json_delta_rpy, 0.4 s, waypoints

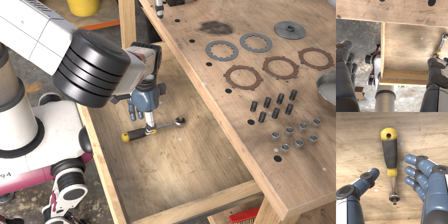R 413 -279 54, -2 1 -100, 0 100 1, 45, tips 0 -32 145, 23 30 147, 0 30 147, -23 30 147. L 531 -11 274, 0 0 -100, 0 -100 0, 126, tips 0 76 145, 23 -74 147, 0 -74 147, -23 -74 147. Camera 200 -941 844, 27 63 -73, 93 -37 3

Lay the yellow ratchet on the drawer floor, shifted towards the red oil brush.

{"right": {"position": {"x": 2.0, "y": -1.5, "z": -38.5}, "rotation": {"roll": -0.5, "pitch": -0.4, "yaw": 0.1}, "thumb": {"thumb_x": 0.0, "thumb_y": -0.4, "thumb_z": 0.1}, "index": {"index_x": 0.0, "index_y": -0.6, "index_z": 0.0}, "middle": {"middle_x": 0.0, "middle_y": 0.4, "middle_z": -0.1}, "ring": {"ring_x": 0.0, "ring_y": 0.4, "ring_z": -0.1}}, "left": {"position": {"x": -0.4, "y": -0.1, "z": 0.2}}}
